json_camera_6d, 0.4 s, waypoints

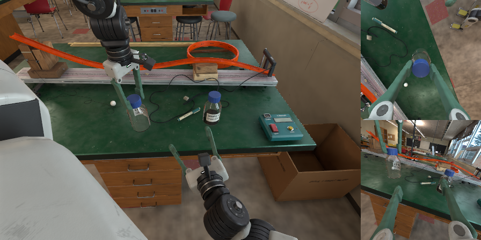R 32 66 605, -26 -58 77, 89 -45 -4, 110. L -158 -68 650, 4 67 74, -53 64 -55, 45. Camera 586, 0 -72 -69
{"right": {"position": [0.032, 0.066, 0.605], "rotation": [-0.371, -0.679, -0.633, 0.892, -0.451, -0.038], "gripper": 0.110}, "left": {"position": [-0.158, -0.068, 0.650], "rotation": [0.846, 0.369, -0.384, -0.531, 0.645, -0.550], "gripper": 0.045}}

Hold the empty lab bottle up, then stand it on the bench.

{"right": {"position": [0.033, 0.066, 0.605], "rotation": [-0.371, -0.679, -0.633, 0.892, -0.451, -0.038], "gripper": 0.110}, "left": {"position": [-0.073, -0.054, 0.640], "rotation": [0.608, 0.572, -0.550, -0.764, 0.610, -0.211], "gripper": 0.036}}
